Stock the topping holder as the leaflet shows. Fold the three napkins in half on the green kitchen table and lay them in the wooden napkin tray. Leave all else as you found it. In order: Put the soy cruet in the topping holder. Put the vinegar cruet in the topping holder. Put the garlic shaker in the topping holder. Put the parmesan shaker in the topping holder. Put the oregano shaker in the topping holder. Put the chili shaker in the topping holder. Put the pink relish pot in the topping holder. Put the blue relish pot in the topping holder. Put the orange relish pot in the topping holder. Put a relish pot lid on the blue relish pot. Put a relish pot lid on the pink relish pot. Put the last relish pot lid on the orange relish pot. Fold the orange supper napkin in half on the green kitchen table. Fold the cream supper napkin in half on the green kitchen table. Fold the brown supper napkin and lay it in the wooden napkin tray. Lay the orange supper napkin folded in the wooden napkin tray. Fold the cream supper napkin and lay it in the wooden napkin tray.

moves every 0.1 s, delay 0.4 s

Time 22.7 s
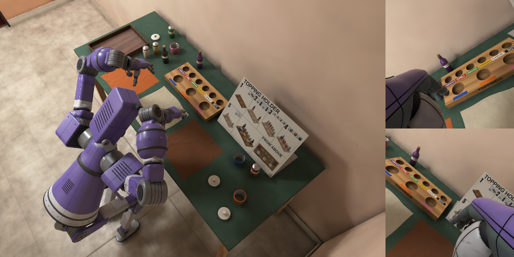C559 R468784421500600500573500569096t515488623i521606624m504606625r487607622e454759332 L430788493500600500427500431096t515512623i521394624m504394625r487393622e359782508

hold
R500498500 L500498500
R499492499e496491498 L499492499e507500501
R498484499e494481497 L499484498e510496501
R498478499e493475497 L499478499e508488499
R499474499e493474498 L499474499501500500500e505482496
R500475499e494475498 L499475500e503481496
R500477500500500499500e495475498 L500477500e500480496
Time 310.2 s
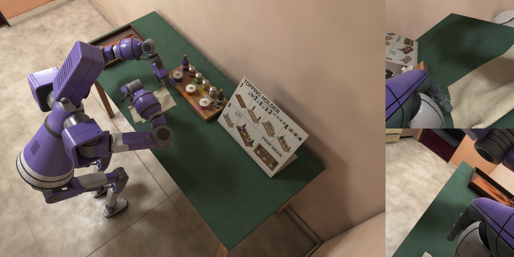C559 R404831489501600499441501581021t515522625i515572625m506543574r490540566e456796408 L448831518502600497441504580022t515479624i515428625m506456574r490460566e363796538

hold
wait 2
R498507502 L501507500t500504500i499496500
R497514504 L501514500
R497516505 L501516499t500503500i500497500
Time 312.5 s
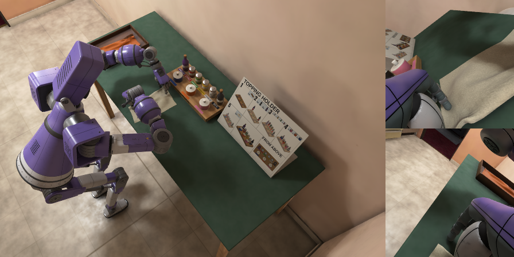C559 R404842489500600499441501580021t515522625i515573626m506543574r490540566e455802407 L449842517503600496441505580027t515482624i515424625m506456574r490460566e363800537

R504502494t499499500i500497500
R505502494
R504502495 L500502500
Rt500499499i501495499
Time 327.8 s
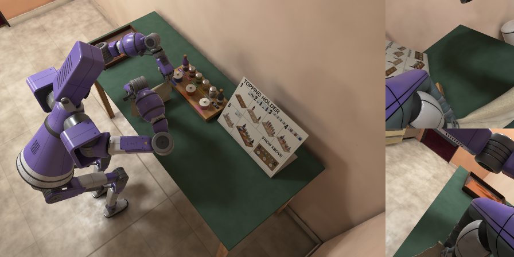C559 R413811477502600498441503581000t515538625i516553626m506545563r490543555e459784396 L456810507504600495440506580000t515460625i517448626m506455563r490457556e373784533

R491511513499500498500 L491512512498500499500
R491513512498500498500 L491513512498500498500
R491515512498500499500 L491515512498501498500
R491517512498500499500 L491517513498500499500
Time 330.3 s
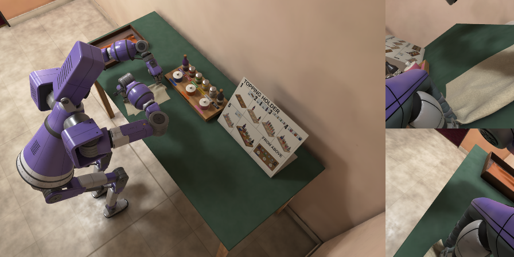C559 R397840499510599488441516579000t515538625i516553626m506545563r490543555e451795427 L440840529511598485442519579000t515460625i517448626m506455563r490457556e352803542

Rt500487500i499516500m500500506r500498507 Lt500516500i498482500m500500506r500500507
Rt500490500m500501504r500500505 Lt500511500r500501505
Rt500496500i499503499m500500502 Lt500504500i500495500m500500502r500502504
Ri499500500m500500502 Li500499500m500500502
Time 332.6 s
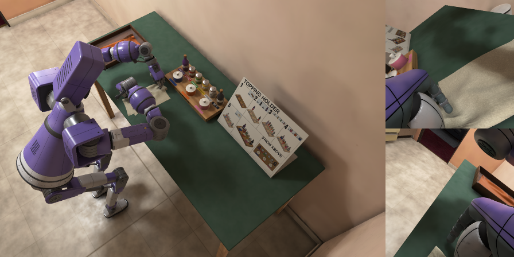C559 R393841504499600501441498580015t515525624i515568626m507544574r490540566e451800423 L441841525499600501441498580018t515477625i515430625m507457574r490460566e357799541

R502502498 L498501506
R503502498 L497501507i500501500
R503501498t499499501 L497500507
R503501497t499498501 L497500507
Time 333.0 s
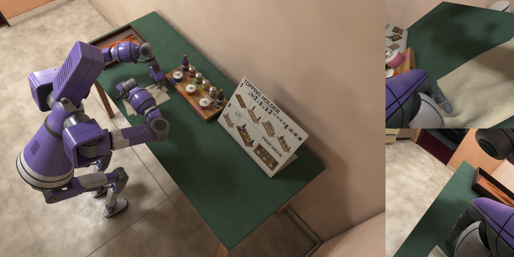C559 R393842504498600503441496580015t516526624i515568626m507544574r490540566e451802422 L440842525497600503441496580019t515477625i515430626m507457574r490460566e358799541

R503501497t498497501 L497501507
R503502497 L497501507
R502502498t499495501 L497500506
R502502498 L497500506
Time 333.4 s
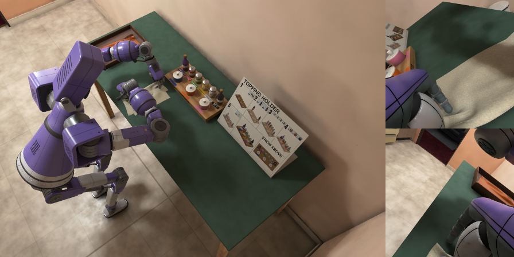C559 R394842503498600503441496580013t516528624i515568626m507544574r490540566e451802421 L439842527497600503441496580019t515477625i515429626m507457574r490460566e357799541

R503502498t499494501 L497501506
R503502497 L498501506i500501500
R503502497t499493501 L498500506
R502502497t500493501 L497500506
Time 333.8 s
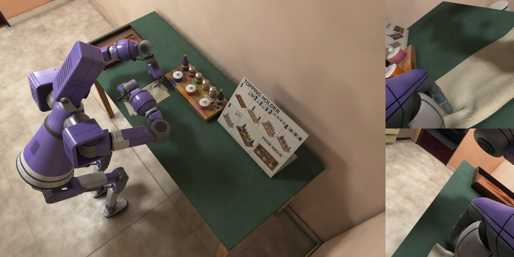C559 R395842502498600503441496580012t515529624i515568626m507544574r490540566e452802420 L438842530497600503441496580019t515477625i515430626m507457574r490460566e356799541

R502502498 L497501506i500502499
R502502498
Rt501494501
hold
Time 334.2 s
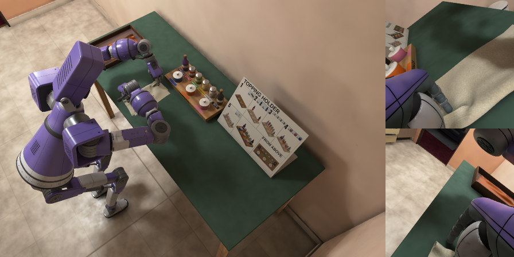C559 R396842501498600503441496580013t514527624i515568626m507544574r490540566e452802419 L437842532497600503441496580019t515477625i515430626m507457574r490460566e355799542

hold
R501502499499500500500t501504500i501493500 L501500499499500499500t500494500i500503501
R501502498498500499500t501506500 L501501499498500498500
R502502497i501493500 L502501498t500494499i500504500
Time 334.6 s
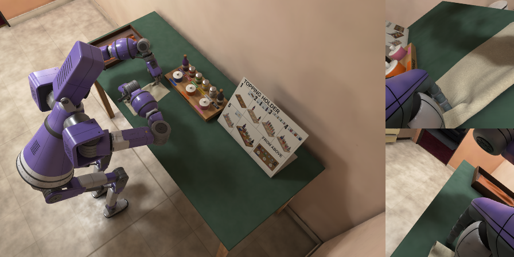C559 R396842501498600503441496580015t514525625i515568626m507544574r490540566e452802418 L436842534497600503441496580018t515477625i515431625m507457574r490460566e355799542

Rt500505500i500493500 L502501498t500495500i500506500e500498500
R502502498t501506500i501494500 L502501497t500496500e501497500
R501502498i501493500 L501501498t500497500i500505500
R501502498t500506499i501493499 L502501498t500495500i501506500
R501502498t501507499i501493498 L502501498i501506500
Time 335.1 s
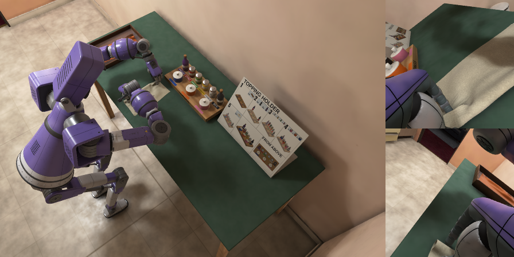C559 R397842500499600502441498580008t514529625i516561626m507544574r490540566e453801419 L437842533499600501441498580011t515471625i515434626m507457574r490460566e354800542

R502502498i501494498 L502501498t500495500i501506500
R502502498t500505500 L501501498t500495500i501507500
R502502498t501500500 L501502498t500495500i501506499
R502502497t500504499i500497499m500500499 L502502498t500495500i501506499
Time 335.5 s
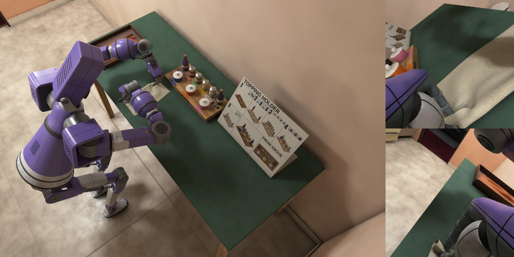C559 R398842499499600502441498580000t514534625i517553626m507544574r490540566e453801418 L437842532499600501441498580003t515466624i516440626m507457574r490460566e355799542

Rt501508497i501491497m500500497r500500498 Lt500493499i501506498
Rt502512496i502487495r500500497 Lt500496499
Rt502512496m500500497 Lt500492498r500500499
Rm500500497r500500497 Lt500488496i501509497m500500498r500500498
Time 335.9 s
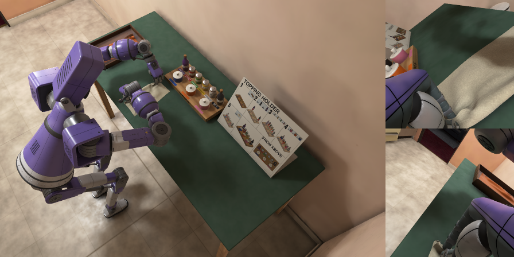C559 R398842499499600502441498580000t515537625i517552626m507544574r490540566e453801416 L438842531499600501441498580000t515462625i517447626m507457574r490460566e355799542

Rm500500497r500500497 Lt501484494i502513495m500500497r500500497
Rm500500497 Lm500500497r500500497
Rm500500497r500500497 Lm500500497r500500497
Rm500500497 Lm500500497r500500497
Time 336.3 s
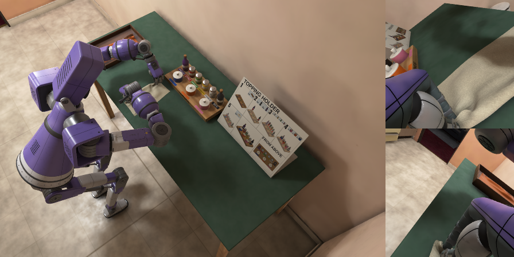C559 R398842498499600502441498580000t514538624i517552626m507544571r490540563e453801416 L438842531499600501440498580000t515462626i517447626m507457574r490460566e356799542

R500501500m500500497r500501497 Lm500500497r500500497
R500499500m500500497 L500499499499500499500m500500497r500500497
R501496499 L501496499m500500497r500499497
R501493499m500501498r500501499 L501493499498500499500m500500497r500499497
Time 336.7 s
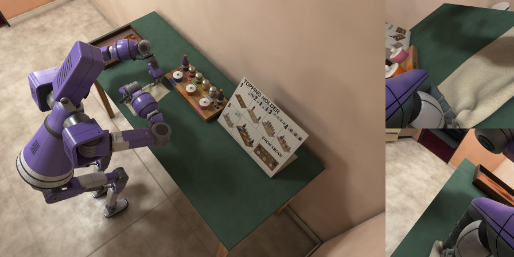C559 R398842498499600502441498580000t514538624i517552626m507544567r490540560e453801416 L438842531499600501441498580000t515462625i517448626m507456571r490460563e356799542

R500491499499500500500 L501490499m500500497
R500489500r500501499 L501488498499500499500r500499498
R501488499r500501499 L502487497m500499498
R502486497 L503486496r500498499
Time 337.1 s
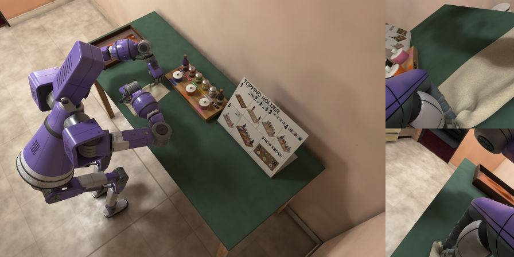C559 R399841498499600502441498580000t514538624i517552626m507544564r490541557e453800416 L439841531499600500441499580000t515462625i517448626m507456566r490459558e355799542

R503483496 L504483493
R505480494 L506480491
R507478491 L508478489
R508478489e506483489 L510478488
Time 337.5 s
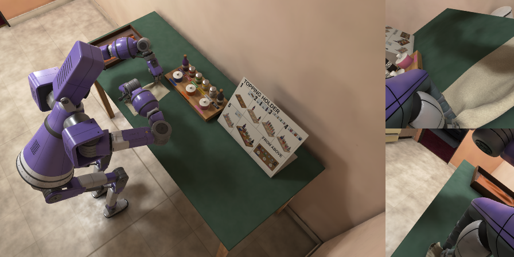C559 R399836497499600501441499580000t514538624i517552626m507545563r490543556e454798416 L439836530500600499440501580000t515462625i517448626m507456564r490458556e356797542

R508478489e505483490 L510478487
R508480489e504488489 L510480486
R508481489 L510481486
R510482487 L510481486
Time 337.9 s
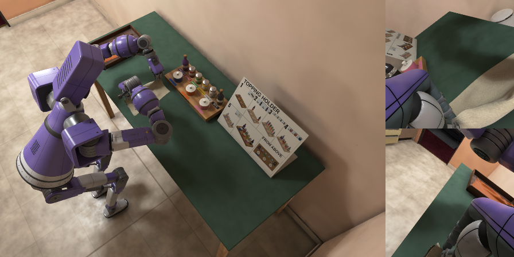C559 R401829495499600501441499580000t514538624i517552626m507545563r490543555e455794414 L441829527500600499441501580000t515462625i517448626m507455563r490457556e358794541

R510482486 L511482486e511487495
R511483486 L511483485
R511483486 L511484485
R511483485 L512484484500500499500
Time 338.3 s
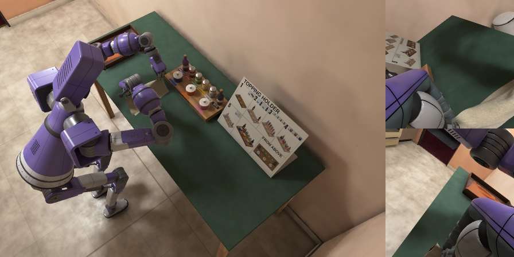C559 R405819490499600501441498580000t514538624i517552626m507545563r490543555e458788408 L446819520500600499441501580000t515462625i517448626m507455563r490457556e365789539

R511485485 L512486485
R511487486 L511487485
R511487486 L511488485
R510488486 L511488485
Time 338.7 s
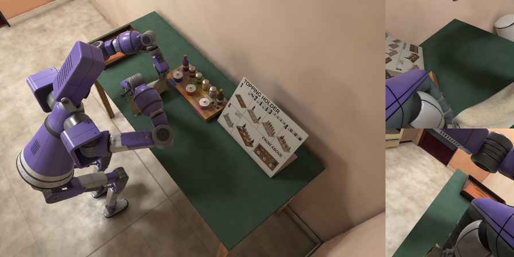C559 R409812483499600501441498580000t514538624i517552626m507545563r490543555e459785401 L451812514500600499441501580000t515462625i517448626m507455563r490457556e370784536

R510489485 L511489485
R511489485 L511490485
R512489485e499493482 L512490484
R511491485 L512491484
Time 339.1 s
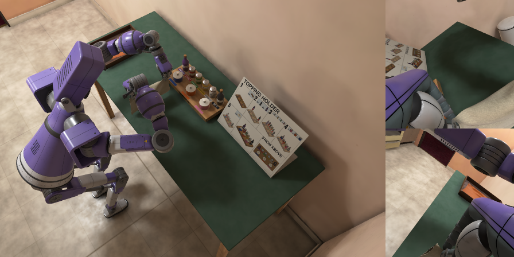C559 R413807478499600501441498580000t514538624i517552626m507545563r490543555e459783396 L455807508501600499441501580000t515462625i517448626m507455563r490457556e374782533

R510492486 L511493485
R507495491 L506496491
hold
L500500501
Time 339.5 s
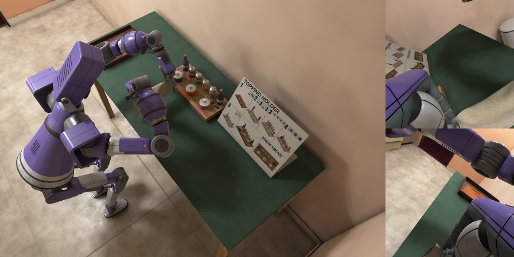C559 R418802472499600501441498580000t514538624i517552626m507545563r490543555e459781389 L460802502501600499441501580000t515462625i517448626m507455563r490457556e379778528

hold
hold
hold
L500500500
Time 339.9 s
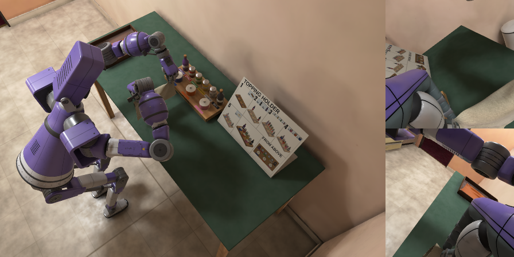C559 R421800468499600501441498580000t514538624i517552626m507545563r490543555e458780385 L463800498501600499441501580000t515462625i517448626m507455563r490457556e382777525

hold
hold
hold
hold
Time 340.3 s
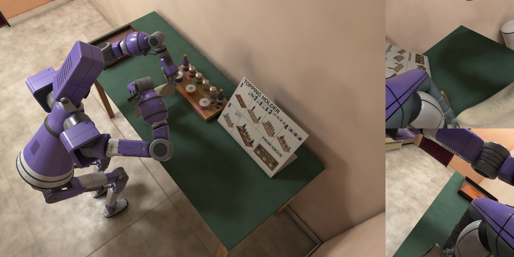C559 R421800468499600501441499580000t514538624i517552626m507545563r490543555e458780385 L463800498501600499441502580000t515462625i517448626m507455563r490457556e382777525

hold
hold
hold
hold
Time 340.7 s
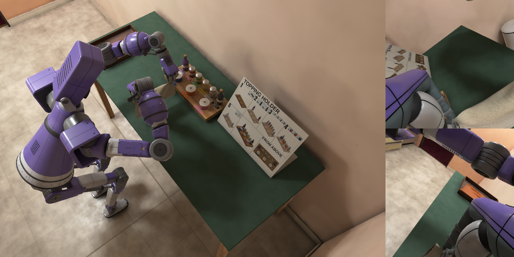C559 R421800468499600501441499580000t514538624i517552626m507545563r490543555e458780385 L463800498501600499441502580000t515462625i517448626m507455563r490457556e382777525

hold
hold
hold
hold
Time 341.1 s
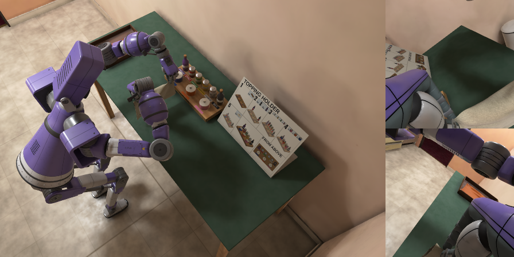C559 R421800468499600501440499580000t514538624i517552626m507545563r490543555e458780385 L463800498501600499441502580000t515462625i517448626m507455563r490457556e382777525

hold
hold
hold
B500501500
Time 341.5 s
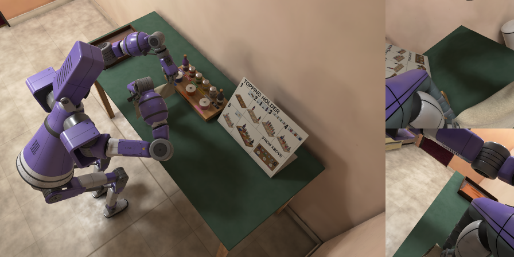C559 R421800468499600501440499580000t514538624i517552626m507545563r490543555e458780385 L463800498501600499441502580000t515462625i517448626m507455563r490457556e382777525

B500503500
B501506500
B501509500
B501512500
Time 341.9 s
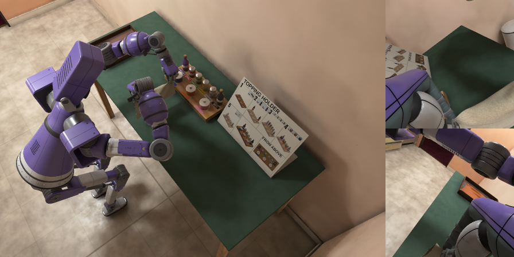C559 R421800468499600501440499580000t514538624i517552626m507545563r490543555e458780385 L463800498501600499441502580000t515462625i517448626m507455563r490457556e382777525

B502515500
B502518500
B502521500
B503524500
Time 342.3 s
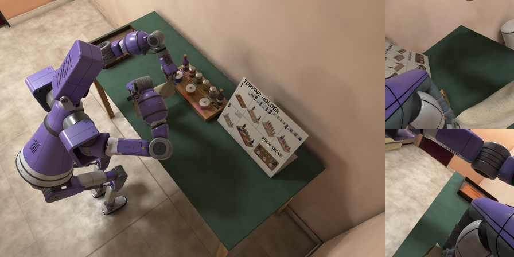C559 R420800470499600501441499580000t514538624i517552626m507545563r490543555e457780387 L462800499501600499441501580000t515462625i517448626m507455563r490457556e381777527

R499500500500500499500 B503526500
B503528500
B503530500
B504532500
